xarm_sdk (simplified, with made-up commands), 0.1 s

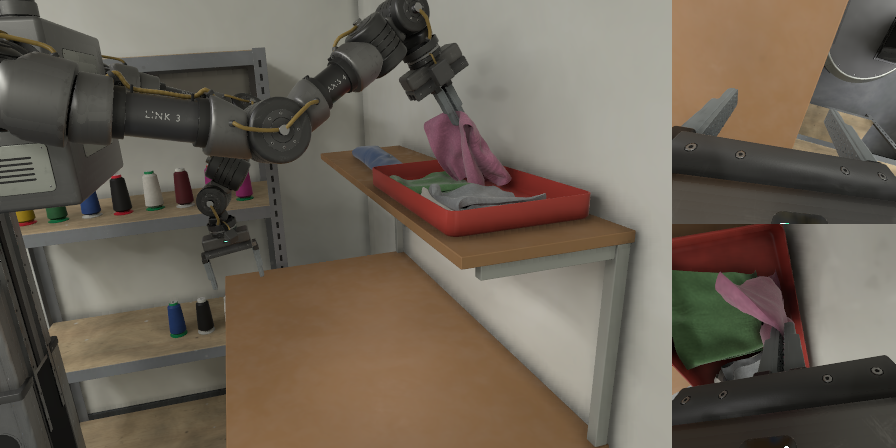R 786 -114 500, 51 -1 -86, 86 -1 51, 3. L 343 174 128, 14 0 -99, -99 1 -14, 106. Base. Camera 358 -959 592, 20 93 -30, 97 -23 -7
right.set_servo_cartesian([786.4, -114.0, 499.8, 149.5, 0.0, 89.0])
right.set_gripper_position(27)
left.set_servo_cartesian([342.7, 174.4, 127.7, -172.1, 0.0, -90.7])
left.set_gripper_position(819)
base.move(0.0, 0.0, 0.0)

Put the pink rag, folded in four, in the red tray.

right.set_servo_cartesian([770.5, -113.4, 495.6, 149.1, 0.1, 89.0])
right.set_gripper_position(42)
left.set_servo_cartesian([342.6, 174.4, 127.7, -172.1, 0.1, -90.7])
